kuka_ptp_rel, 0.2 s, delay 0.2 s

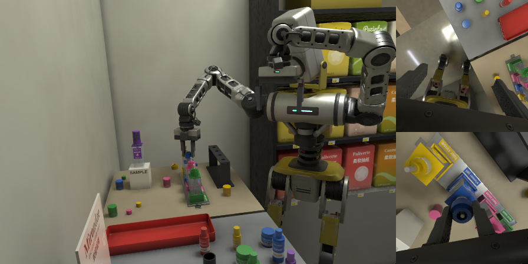R joints 41 126 -63 126 -76 62 -6, 210 -476 966, 1 0 -100, -17 99 0, 34. L joints 138 6 -106 70 138 -98 61, 404 -9 1237, 0 0 -100, 0 -100 0, 110. Torso joints 421. Base. Camera 1290 244 1395, -83 -51 -24, -51 86 -5

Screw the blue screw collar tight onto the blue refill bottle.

R: PTP_REL {A1 -0.07, A2 -0.15, A3 -0.16, A4 -0.03, A5 -0.20, A6 -0.18, A7 0.10}
R: GRIP(25.4)
